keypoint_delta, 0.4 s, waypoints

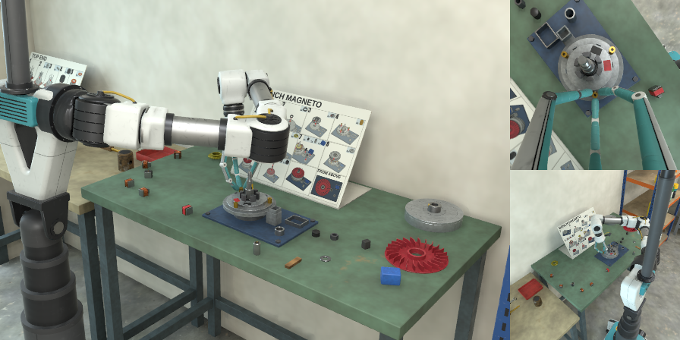R -34 720 1632, 10 97 -20, -95 15 27, 14, tips 0 -13 199, 13 7 199, -11 7 199. Base. Camera 791, 0 38 92, 100 -1 0

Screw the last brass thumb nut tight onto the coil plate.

R500500500496509535506493464t500498500i500500501m498501501 B500500500
